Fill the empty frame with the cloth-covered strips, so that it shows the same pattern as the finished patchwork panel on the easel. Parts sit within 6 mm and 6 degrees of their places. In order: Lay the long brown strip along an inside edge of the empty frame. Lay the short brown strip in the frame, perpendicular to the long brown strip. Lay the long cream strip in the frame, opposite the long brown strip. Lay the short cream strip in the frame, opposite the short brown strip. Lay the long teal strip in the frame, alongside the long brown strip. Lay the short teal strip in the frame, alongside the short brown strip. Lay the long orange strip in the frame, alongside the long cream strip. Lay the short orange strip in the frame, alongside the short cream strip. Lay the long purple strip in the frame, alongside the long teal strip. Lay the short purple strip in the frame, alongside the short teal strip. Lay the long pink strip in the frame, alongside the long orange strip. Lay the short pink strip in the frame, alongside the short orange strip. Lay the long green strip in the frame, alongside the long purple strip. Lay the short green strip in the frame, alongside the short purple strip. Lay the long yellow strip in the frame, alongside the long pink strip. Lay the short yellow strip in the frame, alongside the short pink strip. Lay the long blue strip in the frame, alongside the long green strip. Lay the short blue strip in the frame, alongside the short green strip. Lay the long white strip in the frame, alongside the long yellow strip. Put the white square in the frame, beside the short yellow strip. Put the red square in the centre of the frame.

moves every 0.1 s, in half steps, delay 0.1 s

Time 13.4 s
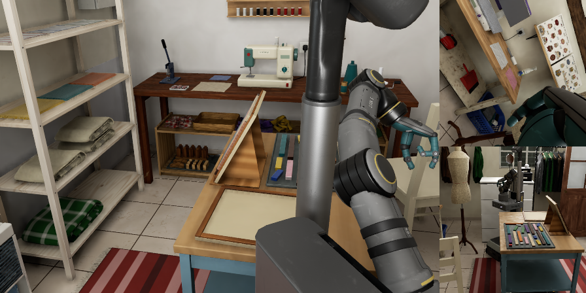C524 R613602451506593463595483473017t513518604i513560605m505536563e563584404

B514500500
B522499500
B530499499
B539500498
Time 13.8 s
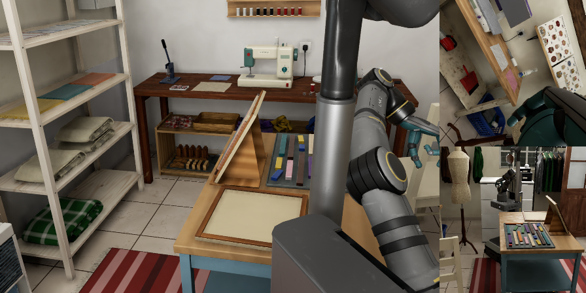C524 R619602453506593463595483473017t513518604i513560605m505536563e567584406

B547501498
B552500499
R491498514 B557499501
B561498501
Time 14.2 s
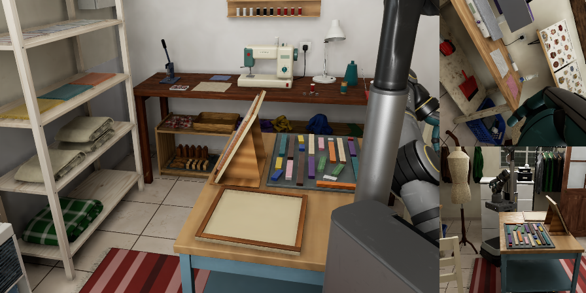C524 R638603462506593463595483473017t513518604i513560605m505536563e584585414

B565498500
B569498501
B573500502
B574500500
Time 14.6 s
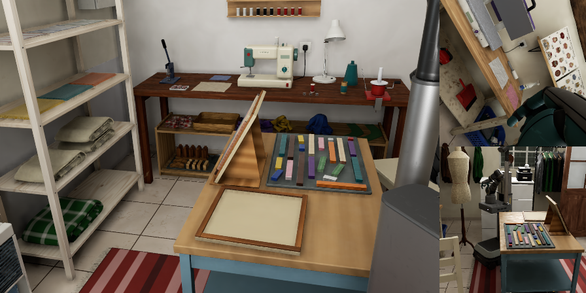C524 R662602473507592462595482473017t513518604i513560605m505536563e610585424

B573499499
R490498507 B571498499
B569497499
B567498499
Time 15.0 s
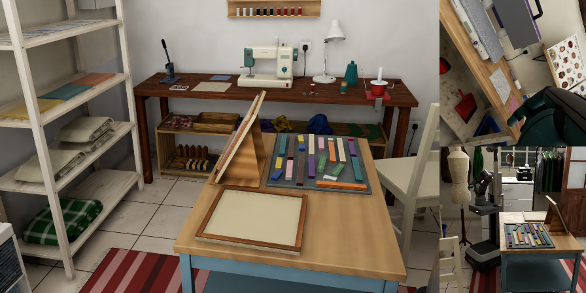C524 R693602484506593463595483473017t513518604i513560605m505536563e638585437

B564498499
B559498500
R498498510 B554498500
B548499500
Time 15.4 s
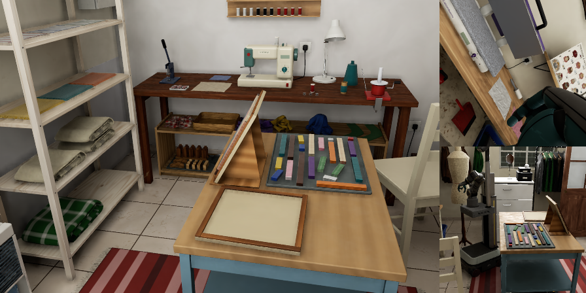C524 R717602494506593463595483472017t513518604i513560605m505536563e663585447

B542499500
B534499500
B526500500
B519502500
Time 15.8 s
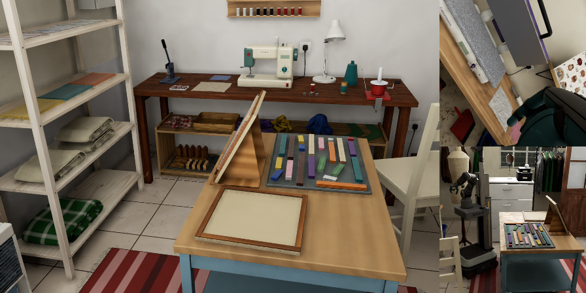C524 R734604503505592462595483472017t513518604i513560605m505536563e680585454

R484488480 B510502499
R487494477 B503500501
R491498481 B501499505
B501499510
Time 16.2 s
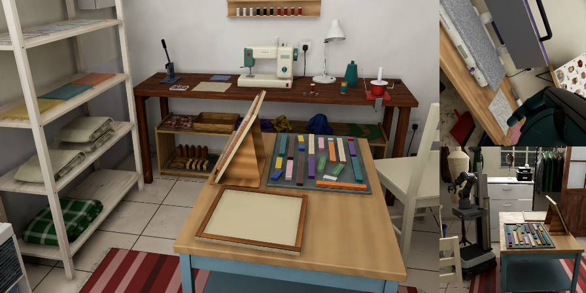C524 R736602503506593463595483473017t513518604i513560605m505536563e681581451

B503499516
B504499522
R496504498 B505499529
B505500535
